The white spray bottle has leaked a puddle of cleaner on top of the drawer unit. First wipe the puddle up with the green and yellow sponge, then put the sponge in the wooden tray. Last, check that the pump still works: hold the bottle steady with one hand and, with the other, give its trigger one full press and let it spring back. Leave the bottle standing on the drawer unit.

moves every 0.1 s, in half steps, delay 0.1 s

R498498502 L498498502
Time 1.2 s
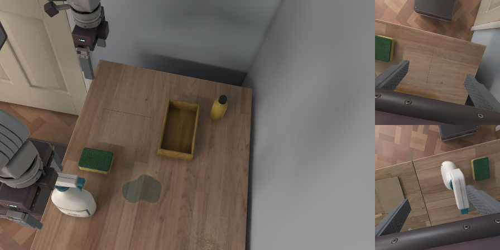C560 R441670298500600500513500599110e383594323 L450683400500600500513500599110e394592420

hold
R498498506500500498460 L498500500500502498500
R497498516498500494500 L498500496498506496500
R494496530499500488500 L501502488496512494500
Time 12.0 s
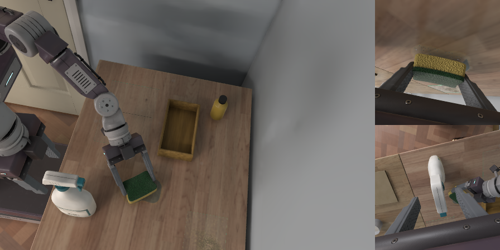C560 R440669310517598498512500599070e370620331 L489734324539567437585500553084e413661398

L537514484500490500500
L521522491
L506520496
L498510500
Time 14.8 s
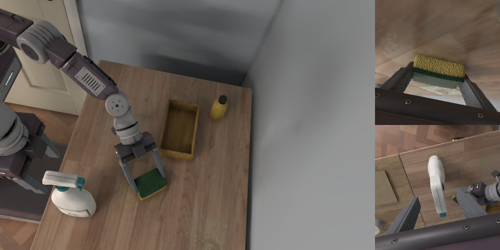C560 R440669310517598498512500599070e370620331 L496738327541567438583500555084e416670399

L487498449498492498500
L463498454
L442498472498504500500
L430498496500512500500
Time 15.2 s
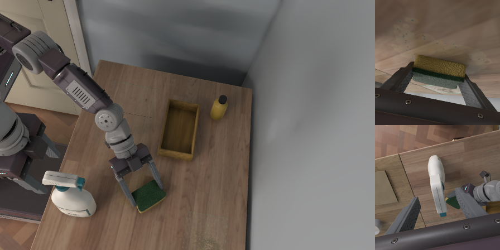C560 R440669310517598498512500599070e370620331 L490738318543566439582500557084e412669394

L432500524500516500500
L443500545500518500500
L464500560500516500500
L486500565500514502500
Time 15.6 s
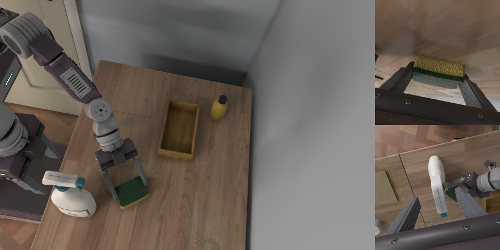C560 R440669310517598498512500599070e370620331 L479738325536566434588500548084e410656398

L520500557
L548502539502500500500
L561502512502492500500
L565500488500486500500
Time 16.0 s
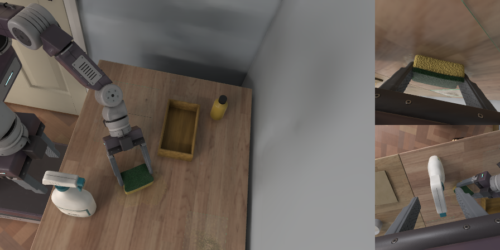C560 R440669310517598498512500599070e370620331 L487738333535567434588500547084e415660403

L558498466500482500500
L543498449500482498500
L516498441500486498500
L486498443500492498500
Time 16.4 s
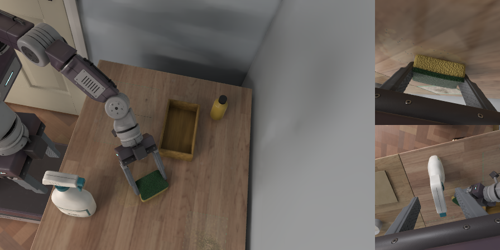C560 R440669310517598498512500599070e370620331 L496738324541567439583500556084e416672397

L460498471498502500500
L449496507498510500500
L470488538
L497474550
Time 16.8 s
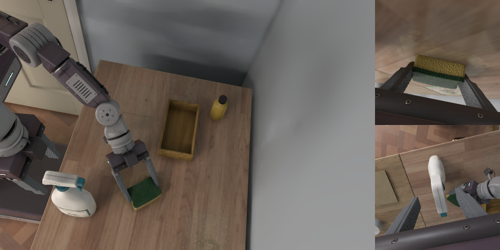C560 R440669310517598498512500599070e370620331 L489737325540567437584500554084e413663397

L511448545500492500500
L516426535500484500500
L521426541502478500500
L530440558502478500500
